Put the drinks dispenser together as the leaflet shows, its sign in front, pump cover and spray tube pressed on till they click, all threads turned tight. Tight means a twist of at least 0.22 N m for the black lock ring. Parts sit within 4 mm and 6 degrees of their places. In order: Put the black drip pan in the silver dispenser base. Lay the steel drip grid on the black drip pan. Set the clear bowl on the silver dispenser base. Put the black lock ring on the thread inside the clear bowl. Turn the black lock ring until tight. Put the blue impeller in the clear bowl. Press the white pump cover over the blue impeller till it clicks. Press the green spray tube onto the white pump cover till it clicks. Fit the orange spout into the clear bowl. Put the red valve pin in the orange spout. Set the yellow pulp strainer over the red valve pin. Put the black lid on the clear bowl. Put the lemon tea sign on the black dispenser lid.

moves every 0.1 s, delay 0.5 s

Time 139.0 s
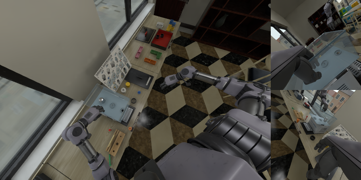C567 R567686336500600500401500483073t515503625i525591625m505591626r489540566l473537559e629598284 L432674278515595528450532420022t515473624i522436625m505436625r488436622l468436609e461655186

L460513459493492502500
L459521460493491502500
L459522459492491502500
L460521459492491502500
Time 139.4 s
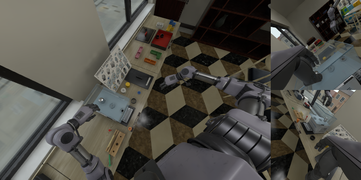C567 R567686336500600500401500483082t515498625i525595625m505595625r489540566l473537559e629598284 L428656274513596526452529417030t515476624i522431626m505431625r487431622l467430610e454654187

L459521459492491503500
L459521460493491503500
L460521460493492502500
L464518465493493502500
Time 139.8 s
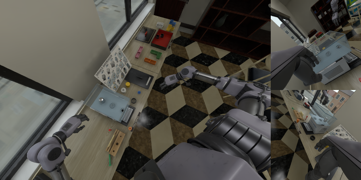C567 R567686336500600500401500483082t515498625i525595625m505595625r489540566l473537559e629598284 L411661256508598517463519409031t515476624i522431626m505431625r487430622l467430610e432646162

L471515472494494502500
R501500501 L483509483497496502500
hold
hold
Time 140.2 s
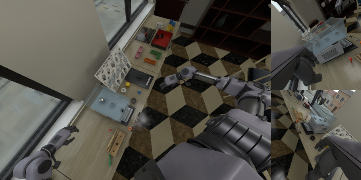C567 R567686336500600500401500483082t515498625i525595625m505595625r489540566l473537559e629598284 L393670239503600506475507403031t515476624i522431626m505431625r487430622l467430610e417628140

hold
hold
L500500500
L500501500
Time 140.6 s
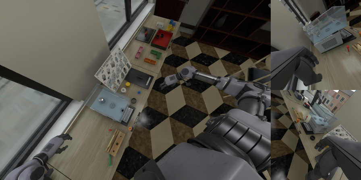C567 R567686336500600500401500483082t515498625i525595625m505595625r489540566l473537559e629598284 L383676228500600500482500402031t515476624i522431626m505431625r487430622l467430610e410614132

hold
hold
hold
B499499503
B497498510
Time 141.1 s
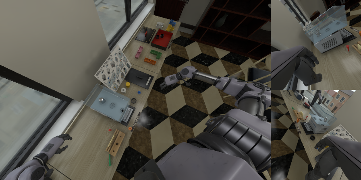C567 R567686336500600500401500483082t515498625i525595625m505595625r489540566l473537559e629598284 L383676228500600500482500402031t515476624i522431626m505431625r487430622l467430610e410614132

B494497521
L501500499 B491495534
B489493545
B487491553
B484490561
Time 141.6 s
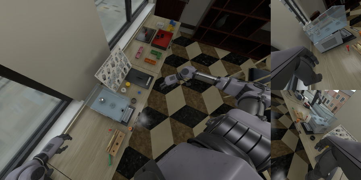C567 R567686336500600500401500483082t515498625i525595625m505595625r489540566l473537559e629598283 L383676228500600500482500402031t515476624i522431626m505431625r487430622l467430610e410614133

B483489568
B482489573
B481488576
B480487579
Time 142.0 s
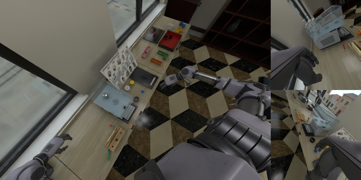C567 R567686336500600500401500483082t515498625i525595625m505595625r489540566l473537559e630598282 L383676228500600500482500402031t515476624i522431626m505431625r487430622l467430610e408614135

B480487578
B481488575
B482488572
B483489570
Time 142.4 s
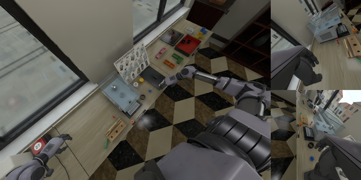C567 R567686336500600500401500483082t515498625i525595625m505595625r489540566l473537559e630598281 L383676228500600500482500402031t515476624i522431626m505431625r487430622l467430610e407614136

B485491561
B487492553
B489493543
B492495532
